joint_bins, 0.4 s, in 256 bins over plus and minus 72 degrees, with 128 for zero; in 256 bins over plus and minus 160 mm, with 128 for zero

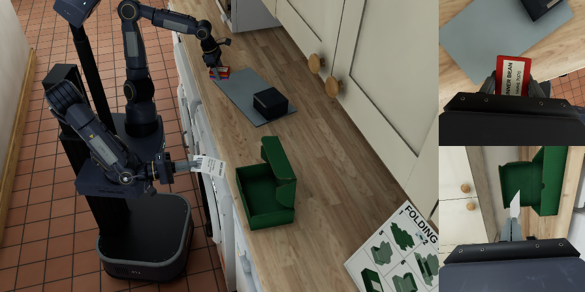R joints 34 -8 -10 140 -72 -63 115, 406 -308 185, 96 26 0, 0 0 -100, 0. L joints -36 -2 -41 106 -20 59 -6, 415 317 133, 28 -3 -96, -9 -100 0, 57. Torso joints 472. Base. Camera 653 -1209 1164, -12 71 -69, 99 13 -5

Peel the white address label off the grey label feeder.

128 128 128 128 128 128 128 0 128 128 128 128 128 128 128 120 128 128 128 128
